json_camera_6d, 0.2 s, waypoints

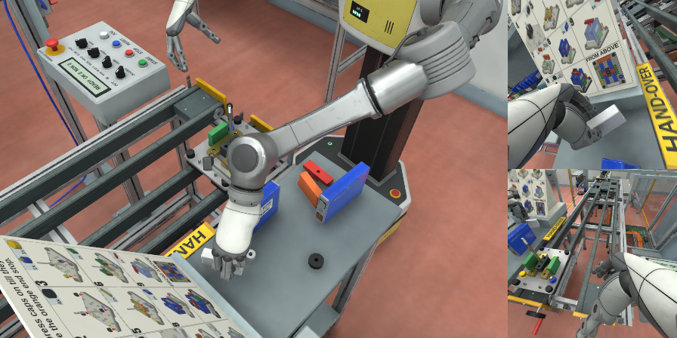R -145 -315 1081, 49 68 54, -74 66 -15, 104, tips 9 -10 133, 25 112 135, 7 113 135, -11 113 131. L -48 182 803, 0 63 77, 27 -75 61, 17, tips 16 -35 134, 25 -67 135, 6 -68 135, -11 -45 61. Base. Camera 815, 0 -63 -78
{"right": {"position": [-0.145, -0.315, 1.081], "rotation": [0.457, 0.324, -0.828, -0.740, 0.656, -0.151], "gripper": 0.104, "thumb": [0.009, -0.010, 0.133], "index": [0.025, 0.112, 0.135], "middle": [0.007, 0.113, 0.135], "ring": [-0.011, 0.113, 0.131]}, "left": {"position": [-0.048, 0.182, 0.803], "rotation": [-0.963, -0.211, 0.168, 0.270, -0.745, 0.610], "gripper": 0.017, "thumb": [0.016, -0.035, 0.134], "index": [0.025, -0.067, 0.135], "middle": [0.006, -0.068, 0.135], "ring": [-0.011, -0.045, 0.061]}, "base": [0.000, 0.000, 0.000]}

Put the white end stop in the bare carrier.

{"right": {"position": [-0.145, -0.315, 1.081], "rotation": [0.457, 0.325, -0.828, -0.740, 0.655, -0.152], "gripper": 0.104, "thumb": [0.009, -0.010, 0.133], "index": [0.025, 0.112, 0.135], "middle": [0.007, 0.113, 0.135], "ring": [-0.011, 0.113, 0.131]}, "left": {"position": [-0.042, 0.146, 0.775], "rotation": [-0.959, -0.222, 0.174, 0.282, -0.748, 0.600], "gripper": 0.002, "thumb": [0.018, -0.057, 0.126], "index": [0.023, -0.055, 0.131], "middle": [0.006, -0.057, 0.130], "ring": [-0.011, -0.046, 0.060]}, "base": [0.000, 0.000, 0.000]}
